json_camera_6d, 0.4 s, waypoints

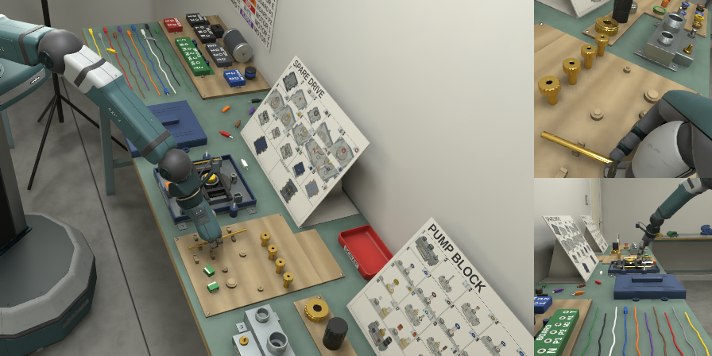R -123 150 1433, 15 45 88, 37 80 -47, 0, tips 15 38 124, 16 54 126, 6 44 66. Base. Camera 1109, 12 -73 -67
{"arm": {"position": [-0.123, 0.150, 1.433], "rotation": [0.919, -0.392, 0.046, 0.366, 0.802, -0.473], "gripper": 0.000, "thumb": [0.015, 0.038, 0.124], "index": [0.016, 0.054, 0.126], "middle": [0.006, 0.044, 0.066]}, "base": [0.000, 0.000, 0.000]}

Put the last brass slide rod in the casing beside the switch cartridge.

{"arm": {"position": [-0.155, 0.095, 1.416], "rotation": [0.921, -0.388, 0.045, 0.363, 0.808, -0.465], "gripper": 0.000, "thumb": [0.017, 0.052, 0.119], "index": [0.019, 0.039, 0.120], "middle": [0.006, 0.045, 0.062]}, "base": [0.000, 0.000, 0.000]}
